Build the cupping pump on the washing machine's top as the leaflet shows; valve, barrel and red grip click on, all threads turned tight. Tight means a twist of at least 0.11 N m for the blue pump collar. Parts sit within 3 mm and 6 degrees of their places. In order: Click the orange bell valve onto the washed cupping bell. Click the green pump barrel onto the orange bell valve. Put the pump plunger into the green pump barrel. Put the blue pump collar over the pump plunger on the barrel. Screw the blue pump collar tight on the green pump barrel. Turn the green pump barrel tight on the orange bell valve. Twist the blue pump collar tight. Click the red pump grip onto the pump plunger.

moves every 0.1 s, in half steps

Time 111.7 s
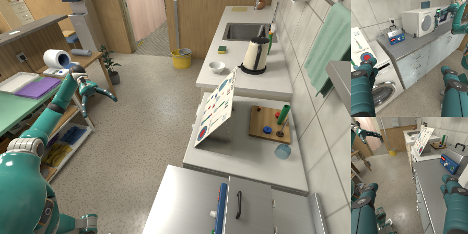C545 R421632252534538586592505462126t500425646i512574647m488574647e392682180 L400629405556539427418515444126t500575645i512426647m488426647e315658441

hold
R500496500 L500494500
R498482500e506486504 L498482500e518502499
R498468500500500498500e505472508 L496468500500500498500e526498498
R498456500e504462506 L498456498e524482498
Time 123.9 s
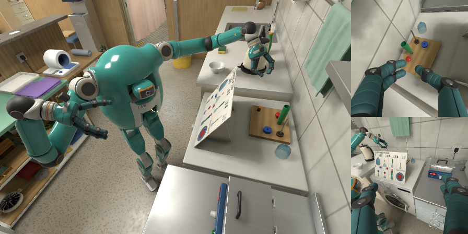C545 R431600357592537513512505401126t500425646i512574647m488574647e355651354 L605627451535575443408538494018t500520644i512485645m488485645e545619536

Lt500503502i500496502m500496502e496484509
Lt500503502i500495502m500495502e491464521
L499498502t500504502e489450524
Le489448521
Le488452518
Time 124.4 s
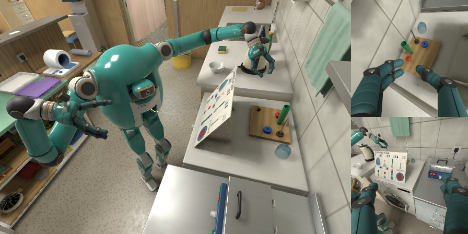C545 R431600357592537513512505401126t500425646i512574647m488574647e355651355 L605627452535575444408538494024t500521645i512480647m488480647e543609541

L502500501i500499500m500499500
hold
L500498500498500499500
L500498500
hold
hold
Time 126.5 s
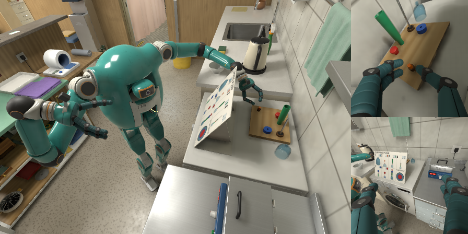C545 R431600357592537513512505401126t500425646i512574647m488574647e355651355 L605675452542558430412545485024t500521645i512480647m488480647e533634550

hold
hold
L506506494
L510514488
L513524480
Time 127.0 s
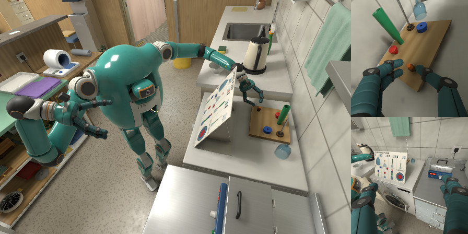C545 R431600357592537513512505401126t500425646i512574647m488574647e355651355 L607677451542558430412545485024t500521645i512480647m488480647e534636548

L516530475
L513524480
L508516488
L502508497
hold
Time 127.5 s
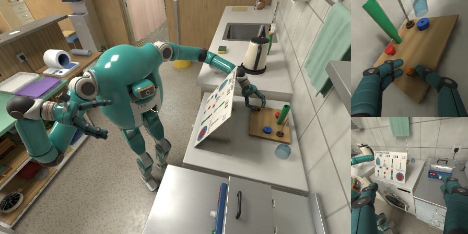C545 R431600357592537513512505401126t500425646i512574647m488574647e355651355 L609682447542558430412545485024t500521645i512480647m488480647e536640543

hold
hold
Lt500495500i500505500m500505500
hold
Lt500495500i500506500m500506500
Lt500495500i500506500m500506500
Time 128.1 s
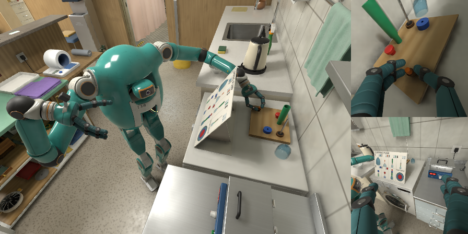C545 R431600357592537513512505401126t500425646i512574647m488574647e355651355 L609682447542558430412545485014t500516645i512485647m488485647e536640543

Lt500495500i500506500m500506500
Lt500495500i500506500m500506500
Lt500498500i500506500m500501500
Lt500501500i500506500
Lt500498499i500502499m500504498
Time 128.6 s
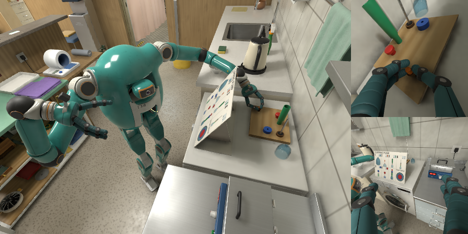C545 R431600357592537513512505401126t500425646i512574647m488574647e355651355 L609682447542558430412545485005t500513646i512493647m488488647e536640543

Lt500493497i500503497m500508497
Lt500489495i500506496m500511496
Lt500488495i500506497m500511496
Lt500490496m500512496
Lm500512495
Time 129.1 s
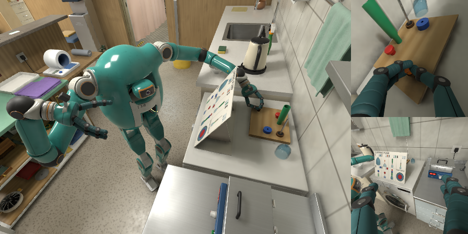C545 R431600357592537513512505401126t500425646i512574647m488574647e355651355 L609682447542558430412545485000t500509644i512499643m488488647e536640543

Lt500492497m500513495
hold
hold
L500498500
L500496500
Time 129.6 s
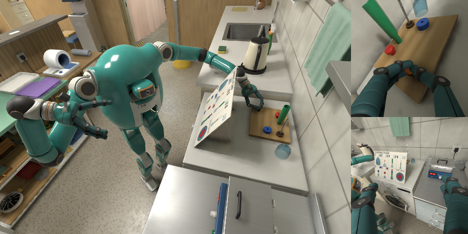C545 R431600357592537513512505401126t500425646i512574647m488574647e355651355 L609682447542558430412545485000t500509645i512499643m488488647e536640543

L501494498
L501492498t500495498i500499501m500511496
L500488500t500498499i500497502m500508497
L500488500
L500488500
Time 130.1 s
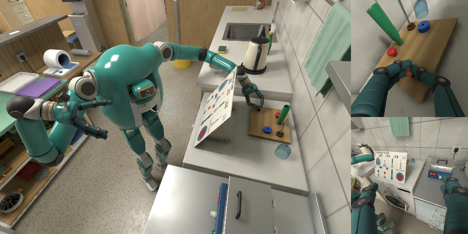C545 R431600357592537513512505401126t500425646i512574647m488574647e355651355 L609680447542558430412545485000t500510645i512496645m488490647e536639544

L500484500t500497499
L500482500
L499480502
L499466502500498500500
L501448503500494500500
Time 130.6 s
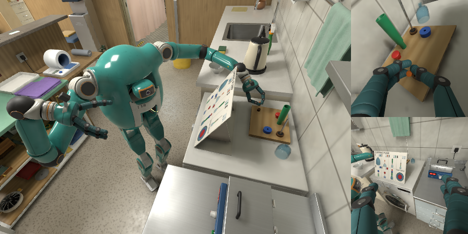C545 R431600357592537513512505401126t500425646i512574647m488574647e355651355 L609672447543558430412545484000t500510645i512496645m488490647e537635545

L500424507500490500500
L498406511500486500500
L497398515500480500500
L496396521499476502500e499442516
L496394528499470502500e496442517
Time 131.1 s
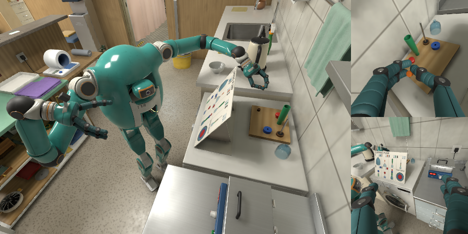C545 R431600357592537513512505401126t500425646i512574647m488574647e355651355 L609645452554558439417545468000t500510645i512496645m488490647e537620549

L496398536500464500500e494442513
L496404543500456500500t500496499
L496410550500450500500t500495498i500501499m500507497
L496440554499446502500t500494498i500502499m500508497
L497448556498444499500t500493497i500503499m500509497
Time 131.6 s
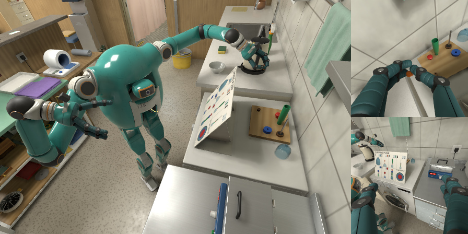C545 R431600357592537513512505401126t500425646i512574647m488574647e355651355 L608623465576558469439545435000t500509645i512497645m488491646e536605551

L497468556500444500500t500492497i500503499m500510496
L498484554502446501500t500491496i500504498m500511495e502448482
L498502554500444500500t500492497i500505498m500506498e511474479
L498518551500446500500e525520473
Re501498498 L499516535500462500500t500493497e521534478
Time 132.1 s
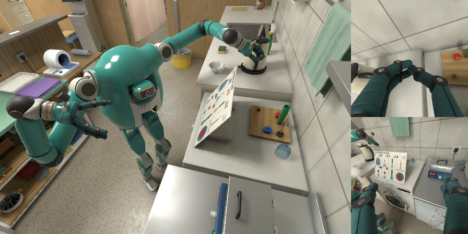C545 R431600357592537513512505401126t500425646i512574647m488574647e355650354 L608622481581557510479545413000t500505644i512497645m488497645e538597547

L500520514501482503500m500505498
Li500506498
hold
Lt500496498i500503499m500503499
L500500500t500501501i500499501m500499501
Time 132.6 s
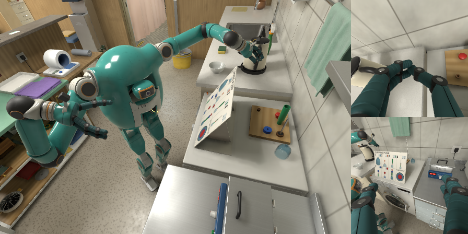C545 R431600357592537513512505401126t500425646i512574647m488574647e355651354 L608623482580558514482545413000t500505644i512497645m488497645e540600545

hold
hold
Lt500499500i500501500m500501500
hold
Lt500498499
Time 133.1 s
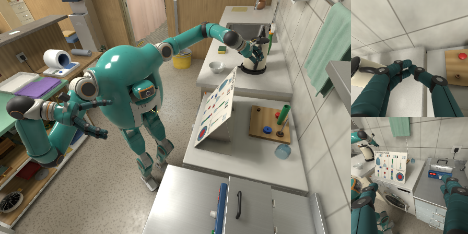C545 R431600357592537513512505401126t500425646i512574647m488574647e355651354 L608623482580558514482545413000t500506645i512497646m488496646e540600545

Li500502499
hold
hold
B498496504
B496490511
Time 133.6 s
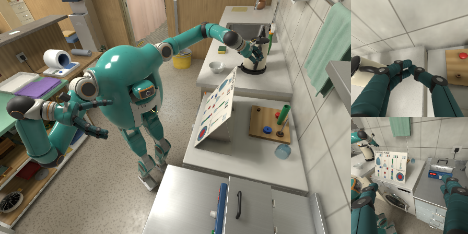C545 R432600357592538514513505401126t500425646i512574647m488574647e355651354 L607623483580558514483545412000t500506645i512497646m488496646e539600545

B493482520
B490475526
B488471531
B488469534
B488469534
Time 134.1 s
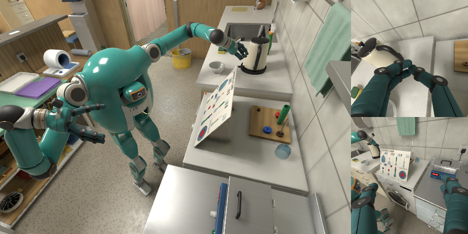C545 R428600352590537524524505403126t500425646i512574647m488574647e353651341 L589623497578558523493545411000t500506645i512497646m488496646e516600551

B489471532
B490475527
B492481520
B495489513
B499496505
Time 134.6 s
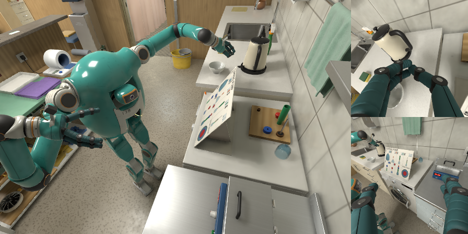C545 R426600348587537532532505405126t500425646i512574647m488574647e353651330 L574622506576558529500545411000t500506645i512497646m488496646e496600554

hold
hold
hold
hold
hold
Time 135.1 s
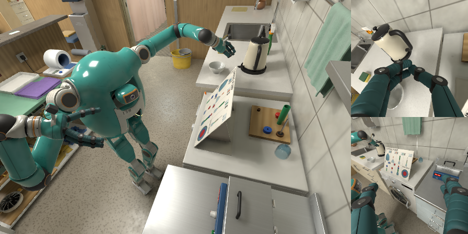C545 R427600348587537531532505405126t500425646i512574647m488574647e353651330 L575623505576558529500545411000t500506645i512497646m488496646e496600554

hold
hold
Le499486501
Le493470501
Le491460497
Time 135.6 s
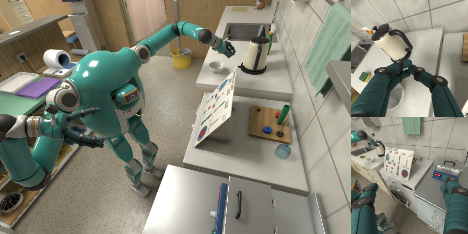C545 R427600348587537531532505405126t500425646i512574647m488574647e353651330 L575623505576558529500545411000t500506645i512497646m488496646e495597554

Le491462497
hold
Le493480501
Le496476496
hold
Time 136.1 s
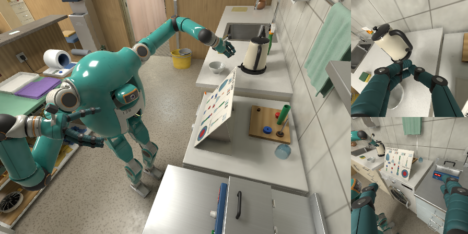C545 R427600348587537531532505405126t500425646i512574647m488574647e353651330 L575623505576558529500545411000t500506645i512497646m488496646e493590553

L500500500
Le496486499
hold
hold
hold
hold
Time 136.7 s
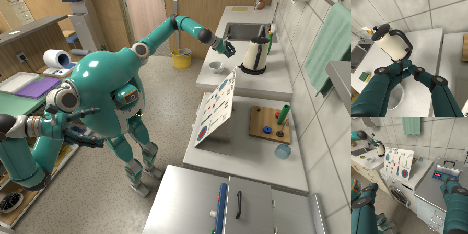C545 R427600348587537531532505405126t500425646i512574647m488574647e353651330 L575623506576558529500545411000t500506645i512497646m488496646e493587553

L490504502497496503500i500501500
L476510504493490507500t500503500i500496500m500496500
L456518508486480511500t500510501i500488501m500489501
L439526511479470516500t500514501i500485501m500486501
L429536512475462520500m500488501
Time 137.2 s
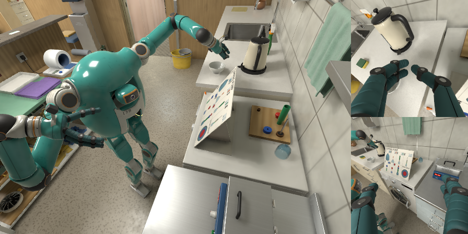C545 R427600348587537531532505405126t500425646i512574647m488574647e353651330 L566627507566567533510536407009t500514645i512488647m488488647e491586554

L425542513471456522500i500493500
L428546511471454522500m500497500
L432546509471452522500
L438550506472452520500
L443552506472452517500
